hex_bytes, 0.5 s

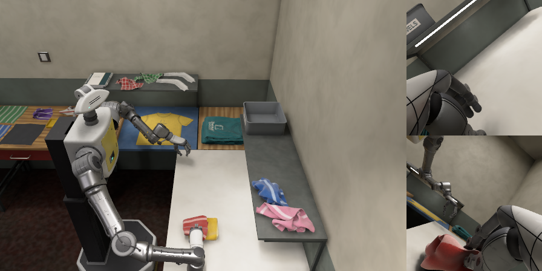R -43 1404 1004, 2 67 74, 2 -74 67, 1, tips 17 43 134, 28 58 137, 7 61 138, -11 52 131. L -130 1382 1611, 25 97 -4, -95 25 17, 28, tips 15 -29 134, 25 -73 136, 6 -73 135, -11 -73 131. Base. Camera 1485, 0 61 80, 100 0 0

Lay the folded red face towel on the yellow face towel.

7FD78E8058008008008EB7A25318BD837A488698079B683A7FD944807800800800800800800BA5800800800800800800800800800800800800800800800
